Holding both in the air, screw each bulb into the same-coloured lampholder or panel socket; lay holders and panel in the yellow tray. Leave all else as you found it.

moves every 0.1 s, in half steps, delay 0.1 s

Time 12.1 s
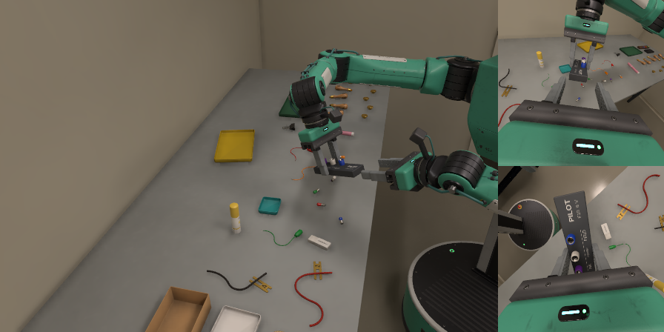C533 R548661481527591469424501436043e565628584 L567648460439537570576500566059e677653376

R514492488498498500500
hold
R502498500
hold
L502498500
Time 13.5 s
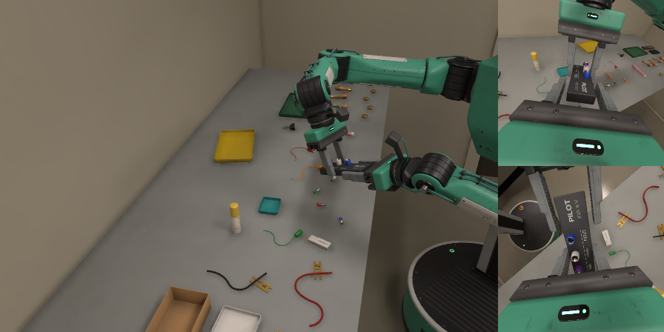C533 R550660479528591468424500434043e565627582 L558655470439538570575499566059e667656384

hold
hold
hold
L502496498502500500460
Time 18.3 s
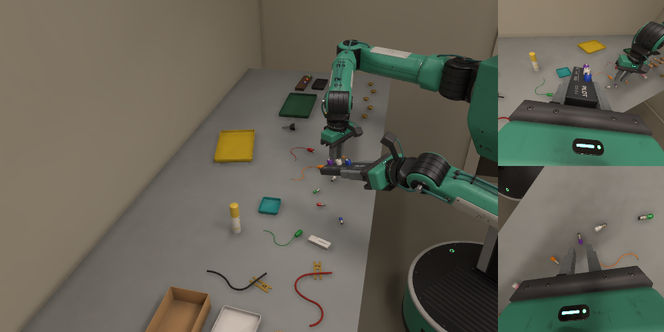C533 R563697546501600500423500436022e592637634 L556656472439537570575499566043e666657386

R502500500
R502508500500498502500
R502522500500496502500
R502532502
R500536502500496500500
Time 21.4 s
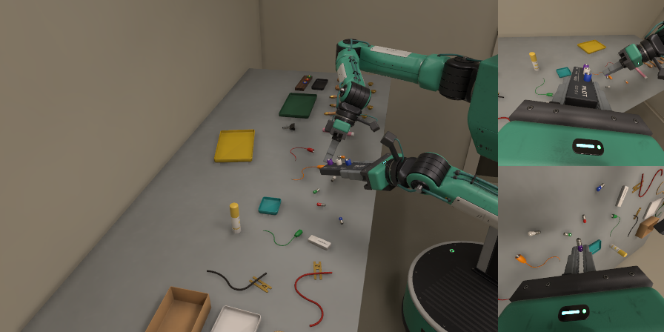C533 R549679519453578458484446418009e591636633 L556656472439537570575499566043e666656386

R482434441486474555500
R486430443488478555500
R487426448490480557500e485498480
R493424451492484559500e481500479
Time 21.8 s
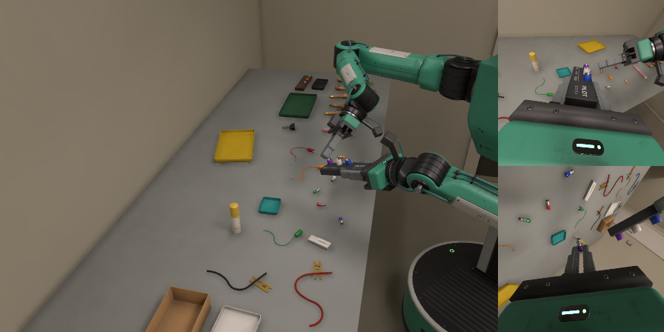C533 R545665507436551443522440423009e588637631 L556656472439537570575499566043e666656386

R496422455493486560500e481502479
R500424458493490560500e477506475
R500430460494492556500e476506470
R500456460496496544500
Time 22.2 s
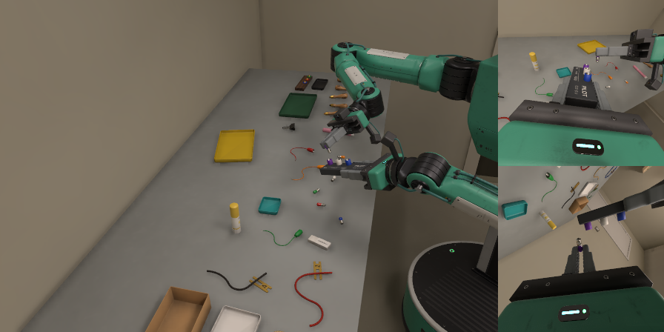C533 R544649497427518434552453429009e585637626 L556656472439537570575499566043e666656386

R495482463498498530500
R494502471
R495510481499500506500
R499508490
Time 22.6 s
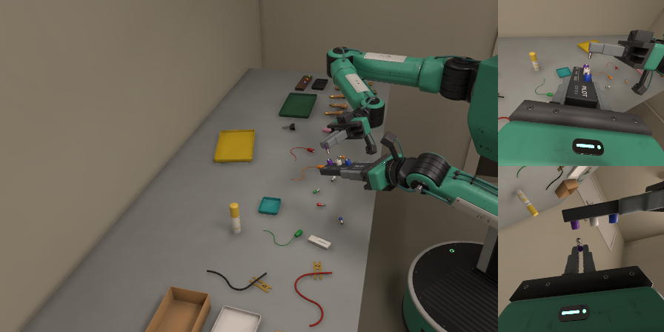C533 R542647490426504433561463430009e580639620 L556656472439537570575499566043e666656386

R502502498500500500500
hold
hold
hold
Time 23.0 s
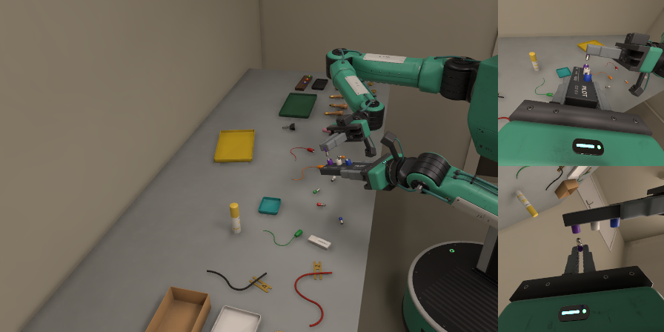C533 R542647490426504433561463430009e579639619 L556656472439537570575499566043e666656386

R502500498
R504502499498500498500
R506506499496500497500
R506506499496500497500
R506508499
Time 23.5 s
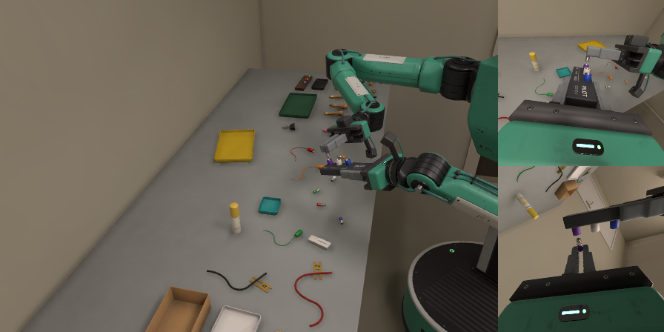C533 R542649490426504433560461431009e579640619 L556656472439537570575499566043e666656386

R507508497
R507508497
R505506497
R504504499
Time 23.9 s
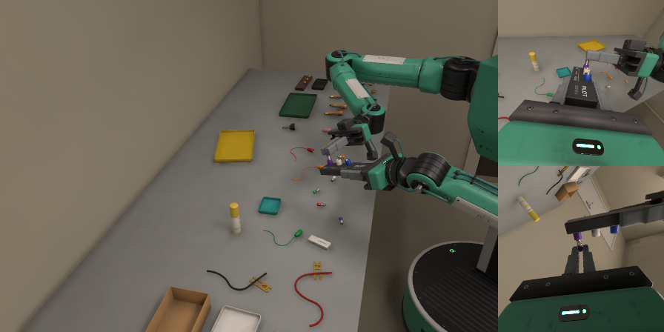C533 R543651489426504433560460431009e579641618 L556656472439537570575499566043e666656386

R504500499
R504498499500500500500
hold
hold
R504498499500500500513
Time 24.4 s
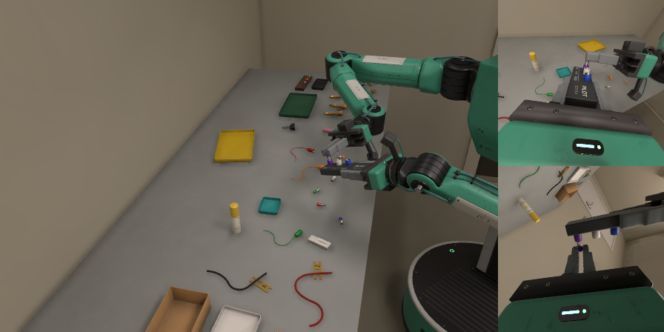C533 R543651489426504433560460431009e578641618 L556656472439537570575499566043e666656386

hold
R502498500
hold
R502498500503498496500
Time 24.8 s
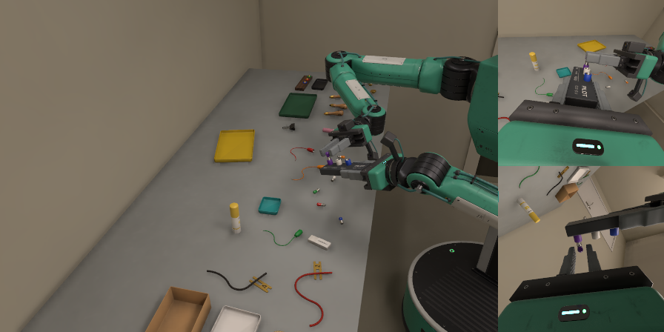C533 R543651489426504433560460431022e578641618 L556656472439537570575499566043e666656386

R504498499507494491500
R504500501517490482500
R504502501528484472500
R504502501533478464500e509444509 Le498500502
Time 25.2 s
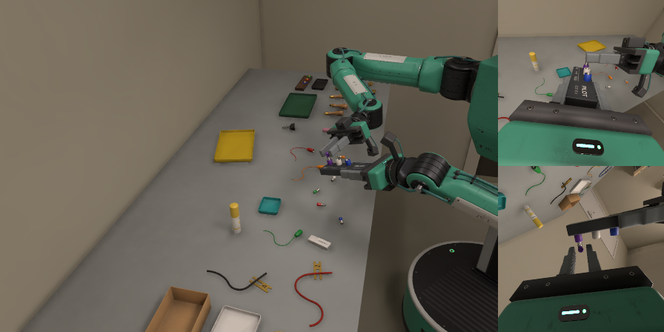C533 R543652489429513431560460431022e579639619 L556656472439537570575499566043e666656386

R504500499534476460500
R506500501534478460500
R508502499536478461500
R506504499536476459500
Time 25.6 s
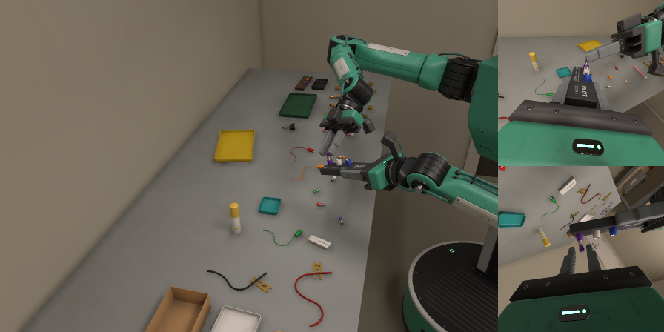C533 R543653489452551429560460430022e581628620 L556656472439537570575499566043e666656385

R506502499538476457500
R508504501541474453500
R510502499541472453500
R510502499541472453500
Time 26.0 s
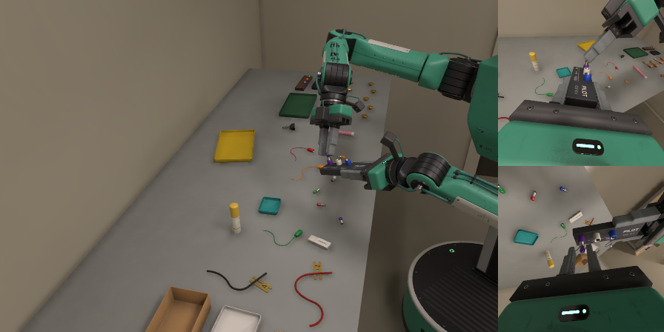C533 R544654489485580442560461430022e577620612 L556656472439537570575499566043e666656385

R510500499538468459500e466478410
R508500501533460468500e472480413
R506500501518444486500e479492432
R506500501501426506500
